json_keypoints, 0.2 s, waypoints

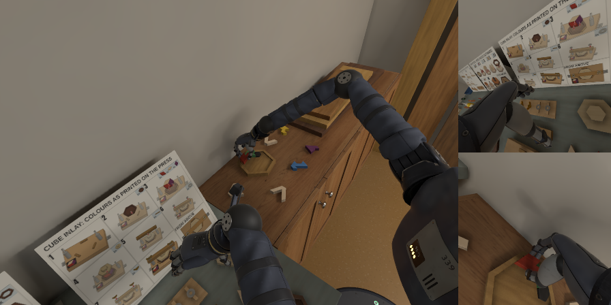R 549 -567 874, 0 0 -100, 91 -42 0, 27, tips 16 25 124, 24 67 126, 6 67 125, -10 42 56, -22 42 51. L 610 7 1055, 0 0 -100, -100 0 0, 96, tips 15 12 123, 21 -106 124, 4 -106 125, -13 -107 122, -28 -104 102. Camera 472 272 1651, 13 -74 -66, -99 -10 -8
{"right": {"points": [548.5, -567.6, 993.7, 527.2, -557.4, 873.7, 569.9, -577.0, 873.7], "thumb": [15.6, 25.0, 124.2], "index": [23.6, 66.7, 125.6], "middle": [6.4, 67.1, 125.1], "ring": [-9.9, 42.2, 56.2], "little": [-21.8, 41.6, 50.8]}, "left": {"points": [610.4, 6.9, 1175.1, 552.4, 7.0, 1055.1, 668.4, 6.9, 1055.1], "thumb": [15.1, 12.0, 123.1], "index": [21.1, -105.7, 124.2], "middle": [4.0, -106.2, 125.3], "ring": [-12.5, -106.9, 121.6], "little": [-28.1, -104.4, 102.2]}}

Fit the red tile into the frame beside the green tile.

{"right": {"points": [547.8, -567.7, 988.7, 533.2, -560.7, 868.7, 562.6, -574.0, 868.6], "thumb": [17.2, 43.9, 119.3], "index": [22.5, 56.3, 123.3], "middle": [5.7, 59.2, 122.3], "ring": [-10.4, 41.7, 56.8], "little": [-21.3, 41.2, 51.0]}, "left": {"points": [610.4, 6.7, 1175.1, 552.4, 6.7, 1055.1, 668.4, 6.7, 1055.1]}}
